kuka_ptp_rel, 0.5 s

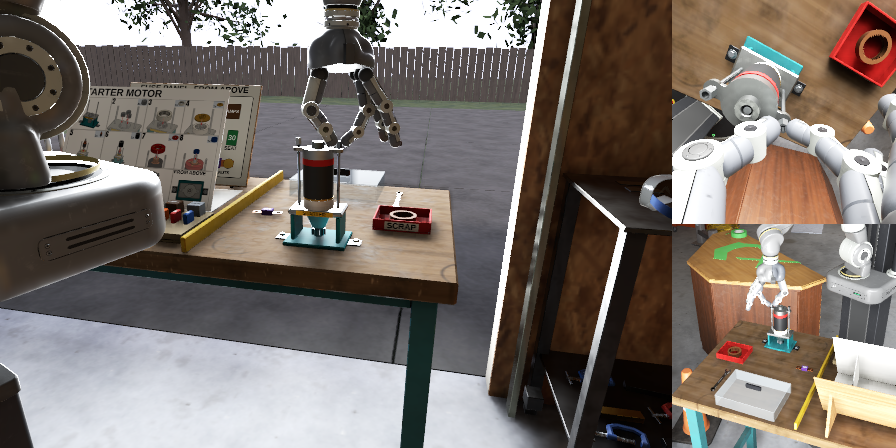R joints 21 14 11 112 -20 64 18, 522 -97 207, 0 0 -100, 71 -70 0, 5, tips 0 -16 175, 30 95 176, 0 12 177, -30 95 176. Torso joints 787. Base. Camera -168 -529 329, 79 50 -34, 54 -84 1

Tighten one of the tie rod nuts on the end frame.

PTP_REL {A1 -4.67, A2 -0.17, A3 -5.26, A4 0.00, A5 1.59, A6 0.11, A7 52.99}
GRIP(0.0)
